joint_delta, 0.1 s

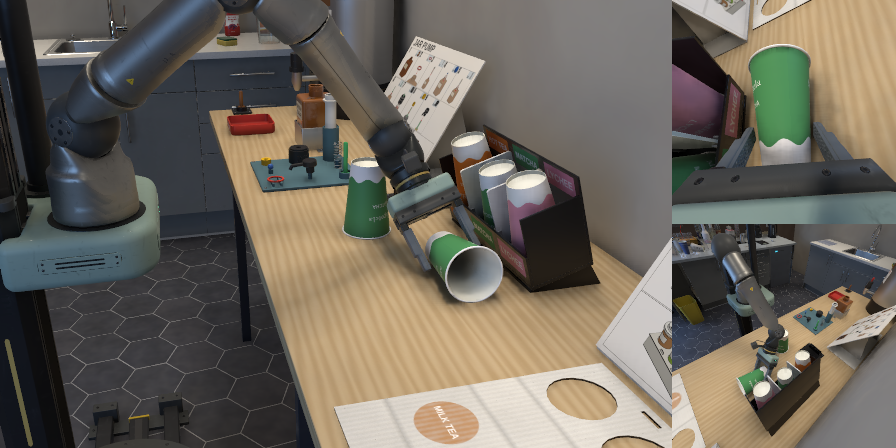R joints 37 47 31 104 -97 52 -23, 600 -259 35, 27 -63 -73, -94 -1 -34, 78. Torso joints 521. Camera 180 -1163 502, 23 89 -39, 97 -25 0

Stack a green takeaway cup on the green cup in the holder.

R500500500500500500500484
